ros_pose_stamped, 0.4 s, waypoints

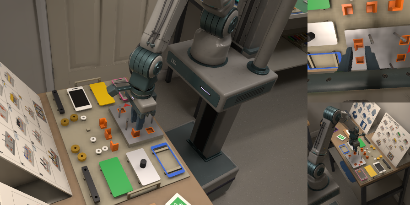R 488 167 81, 1 1 -100, -10 -99 -1, 25. Base. Camera 878 689 746, -49 -57 -66, -83 54 14
pose: {position: {x: 0.4878, y: 0.1670, z: 0.0810}, orientation: {x: -0.999, y: 0.050, z: -0.005, w: 0.003}}
gripper: {position: 0.0247}
base: {forward: 0.0000, left: 0.0000, turn_left: 0.000}

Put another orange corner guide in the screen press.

pose: {position: {x: 0.5476, y: 0.1329, z: 0.0870}, orientation: {x: -0.999, y: 0.050, z: -0.002, w: 0.003}}
gripper: {position: 0.0297}
base: {forward: -0.0001, left: 0.0000, turn_left: 0.000}
